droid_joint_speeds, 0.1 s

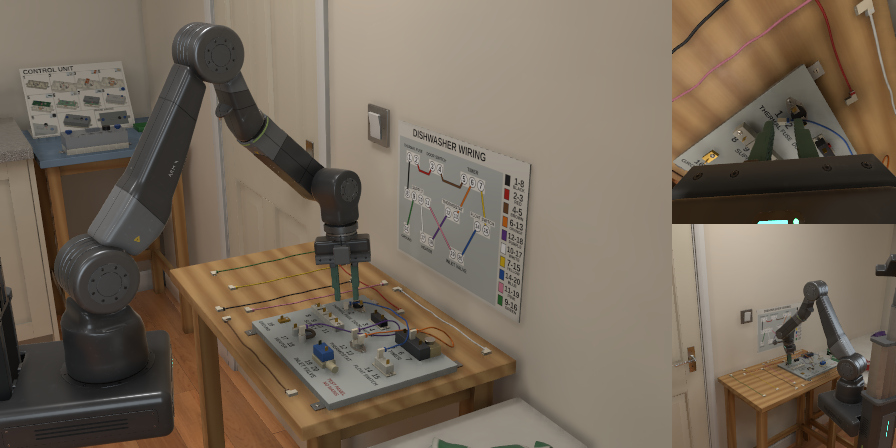R joints -24 41 93 -9 46 135, 532 112 49, 5 -10 -99, 96 -25 7, 26. Torso joints 462. Base. Camera 215 -1306 723, 19 92 -34, 98 -21 -1

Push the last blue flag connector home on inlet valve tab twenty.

[0.01, 0.05, 0.01, -0.01, -0.07, 0.01, 0.77, 0.000, 0.000, 0.000, 0.00]
